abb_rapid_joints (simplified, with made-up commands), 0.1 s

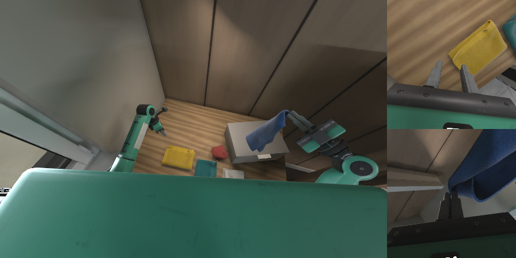R joints -11 6 43 137 96 -71 84, 418 -327 1346, 77 63 10, -36 56 -75, 2. L joints 14 14 -11 92 31 -102 -43, 539 221 978, -3 -26 -97, -84 -51 16, 36. Torso joints 926. Base. Head 3 58. Camera 123 3 1702, 53 3 -85, 5 -100 0
T_ROB_R: MoveAbsJ [-10.8,5.7,42.5,137.2,96.1,-71.4,83.5], v10, fine, tool0;
T_ROB_R: g_MoveTo 2.5;
T_ROB_L: MoveAbsJ [14.1,13.7,-10.8,92.2,31.4,-101.7,-43.2], v10, fine, tool0;
T_ROB_L: g_MoveTo 35.9;
Set_torso [925.9];
Set_base [0.0,0.0,0.0];
Set_head [3.0,58.0];

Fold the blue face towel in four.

T_ROB_R: MoveAbsJ [-7.5,6.7,36.6,137.4,90.2,-70.3,87.9], v300, fine, tool0;
T_ROB_R: g_MoveTo 0.0;
T_ROB_L: MoveAbsJ [14.1,13.7,-10.7,92.3,31.4,-101.8,-43.2], v10, fine, tool0;
Set_head [2.8,57.9];
